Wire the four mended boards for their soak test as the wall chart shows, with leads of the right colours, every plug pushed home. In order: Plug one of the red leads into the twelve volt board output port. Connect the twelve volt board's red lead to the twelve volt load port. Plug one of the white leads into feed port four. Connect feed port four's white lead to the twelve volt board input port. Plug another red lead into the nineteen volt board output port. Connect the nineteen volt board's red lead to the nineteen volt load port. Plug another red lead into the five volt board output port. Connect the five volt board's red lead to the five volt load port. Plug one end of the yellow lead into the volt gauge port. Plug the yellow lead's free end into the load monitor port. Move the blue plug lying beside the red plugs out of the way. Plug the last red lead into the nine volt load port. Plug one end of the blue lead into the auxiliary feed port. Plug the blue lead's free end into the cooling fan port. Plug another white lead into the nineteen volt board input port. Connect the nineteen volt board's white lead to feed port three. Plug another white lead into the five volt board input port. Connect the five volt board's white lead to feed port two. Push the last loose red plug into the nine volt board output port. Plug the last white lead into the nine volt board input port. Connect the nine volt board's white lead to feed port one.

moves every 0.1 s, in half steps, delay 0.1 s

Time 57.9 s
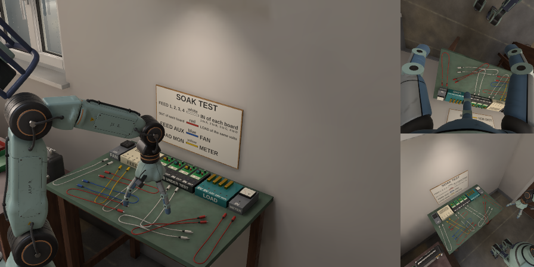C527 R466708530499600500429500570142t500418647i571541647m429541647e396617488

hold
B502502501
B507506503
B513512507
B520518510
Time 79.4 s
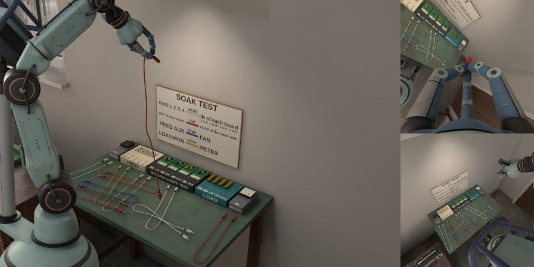C527 R459606595552576538582468453002t500492646i509505647m493504646e371618543

hold
hold
hold
hold
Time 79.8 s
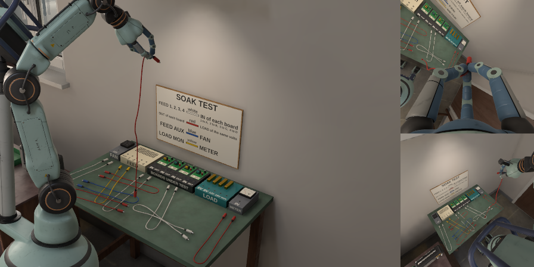C527 R459606595552576538582468453002t500492646i509505647m493504646e371618543

hold
hold
hold
hold
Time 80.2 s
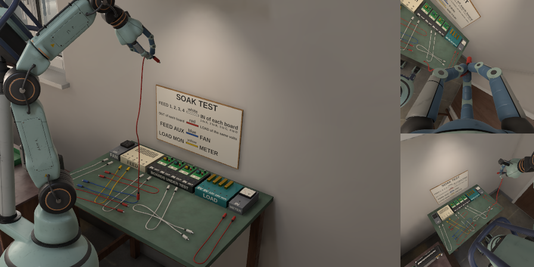C527 R459606595552576538582468453002t500492646i509505647m493504646e371618543

hold
hold
hold
hold
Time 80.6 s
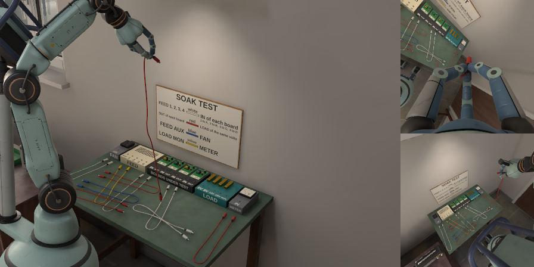C527 R459606595552576538582468453002t500492646i509505647m493504646e371618543

hold
hold
hold
hold
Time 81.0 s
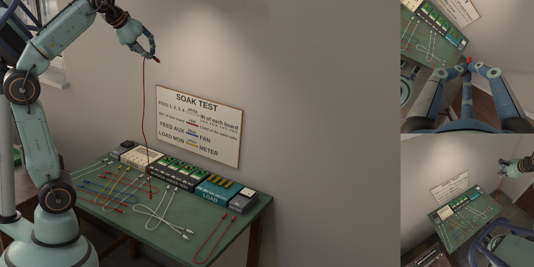C527 R459606595552576538582468453002t500492646i509505647m493504646e371618543

hold
hold
R496498495 B502499500
R490498491 B506499500
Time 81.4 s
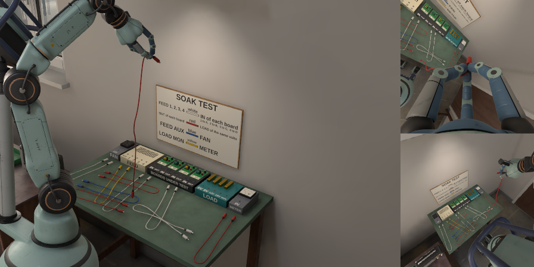C527 R459606595552576538582468453002t500492646i509505647m493504646e371618543

R488500488 B510498500
R487502486 B512498500
R485502485 B512498500
R484500483 B512498500
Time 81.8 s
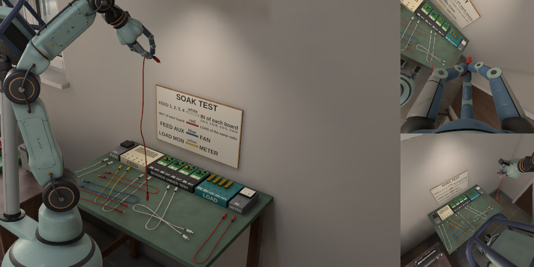C527 R460606595552576538582468453002t500492646i509505647m493504646e370618546

R485498485 B510498500
R491500489 B508499500
R492500492 B505500500
hold
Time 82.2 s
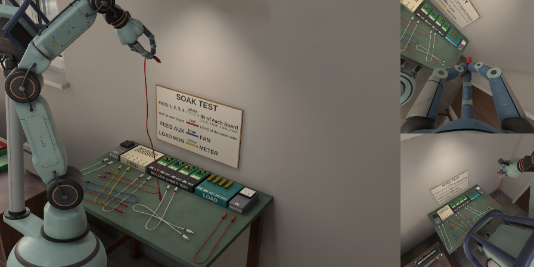C527 R460606596552576538582468453002t500492646i509505647m493504646e369619551

hold
hold
hold
hold
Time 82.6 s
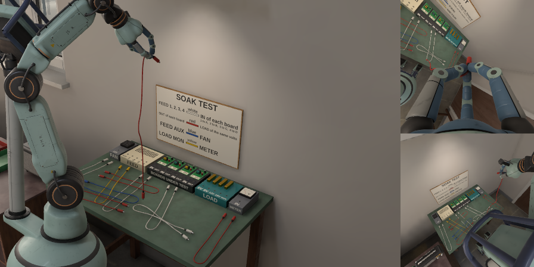C527 R459606595552576538582468453002t500492646i509505647m493504646e369619551

hold
hold
hold
R524508505499502503500
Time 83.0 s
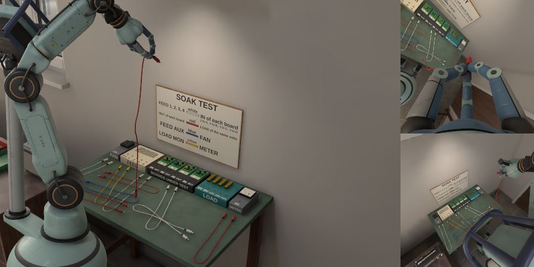C527 R459606595552576538582468453002t500492646i509505647m493504646e369619551

R548516510497504503500
R559520511498506505500
R558520512498506505500
R555518511497506503500
